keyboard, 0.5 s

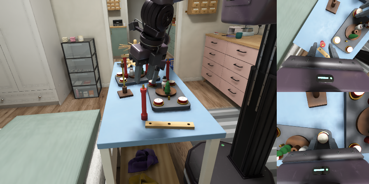R 59 318 787, -25 97 -7, -25 0 97, 37. L 8 198 519, -19 94 29, 82 0 57, 40. Base. Camera 1193, -2 44 90, 100 4 0

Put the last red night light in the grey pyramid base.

R> f5 w2 x4
